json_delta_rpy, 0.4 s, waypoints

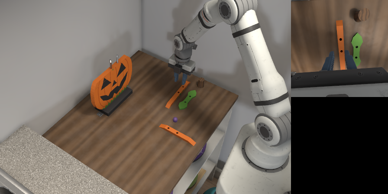R 504 -255 74, 0 0 -100, -100 8 0, 28. Base. Camera 106 820 1168, 32 -60 -73, -88 -48 0

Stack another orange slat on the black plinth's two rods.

{"arm": {"position": {"x": -6.8, "y": -3.9, "z": -56.4}, "rotation": {"roll": -0.2, "pitch": 0.1, "yaw": 0.0}}, "base": {"forward": 0.1, "left": 0.0, "turn_left": 0.0}}
